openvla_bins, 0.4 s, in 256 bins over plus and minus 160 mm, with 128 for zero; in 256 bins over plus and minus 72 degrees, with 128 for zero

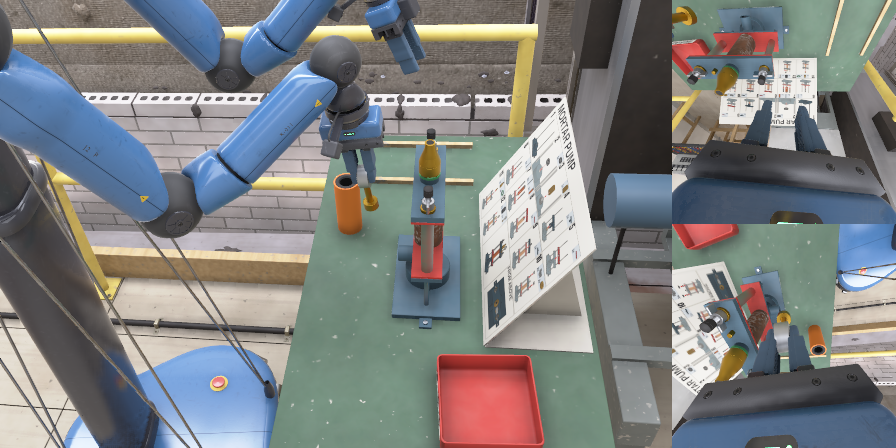R 46 -86 1159, 21 67 71, -97 6 23, 17. L 135 -289 1214, 45 72 52, 33 -68 66, 34. Base. Camera 1048, -8 -72 -68

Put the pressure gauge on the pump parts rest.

106 205 177 123 122 135 21 128 128 128 128 128 128 92 128 128 128
